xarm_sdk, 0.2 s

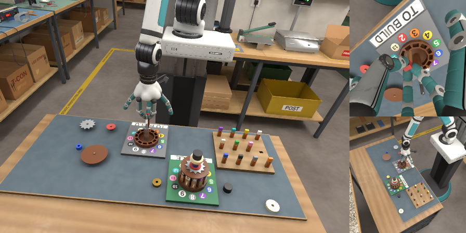R 425 -124 122, 0 0 -100, 100 1 0, 6, tips 0 -11 146, 89 -29 145, 6 9 146, -6 9 146, -96 -31 143. Base. Camera 1102 -19 639, -80 0 -60, -6 99 8
arm.set_servo_cartesian([425.2, -124.5, 121.9, 179.9, -0.1, 90.5])
arm.set_gripper_position(32)
arm.move_thumb(0.0, -10.9, 146.5)
arm.move_index(89.2, -28.9, 144.9)
arm.move_middle(6.5, 8.9, 146.5)
arm.move_ring(-6.5, 8.9, 146.3)
arm.move_little(-95.6, -31.0, 142.6)
base.move(0.0, 0.0, 0.0)

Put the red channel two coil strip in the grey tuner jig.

arm.set_servo_cartesian([425.3, -124.2, 107.1, 179.8, 0.0, 90.5])
arm.set_gripper_position(0)
arm.move_thumb(0.0, 2.4, 138.4)
arm.move_index(89.2, -29.0, 144.8)
arm.move_middle(0.2, -0.1, 140.3)
arm.move_ring(-0.2, -0.1, 140.2)
arm.move_little(-95.5, -31.0, 142.7)
base.move(0.0, 0.1, 0.0)
